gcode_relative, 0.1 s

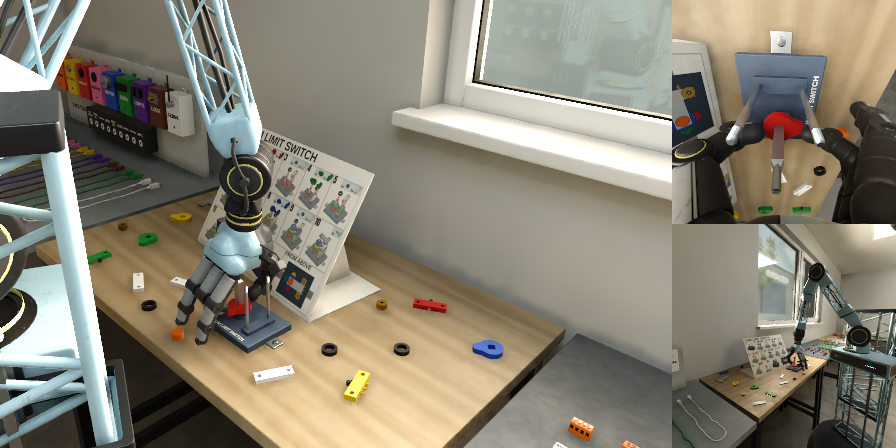R 281 -371 41, 14 7 -99, -38 92 1, 44, tips 0 -36 158, 30 95 176, 0 31 160, -30 95 177. Camera -610 -166 636, 83 -37 -43, -39 -92 3

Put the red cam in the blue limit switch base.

G91 G1 X0.4 Y0.0 Z-2.0 A0.0 B0.0 C0.0 S28.9
M100 (thumb) 0.0 -1.9 0.6
M100 (middle) 0.0 4.0 1.6
